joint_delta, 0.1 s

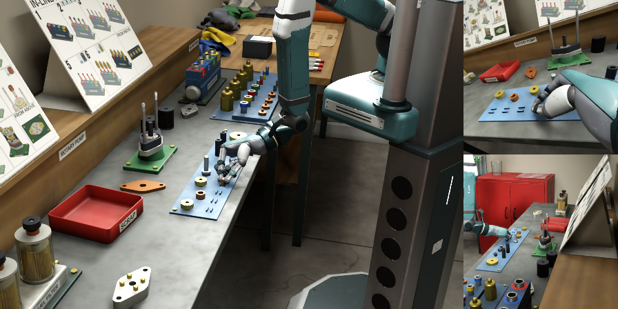R joints -72 54 133 -69 69, 176 483 824, -35 75 -57, 91 40 -4, 0, tips 15 37 124, 16 53 126, 6 44 72. Torso joints 637. Base. Camera -769 1307 1472, 67 -60 -42, -66 -75 3

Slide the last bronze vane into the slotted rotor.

R500493504504500500t501511496i502489496m500500497 B500500500
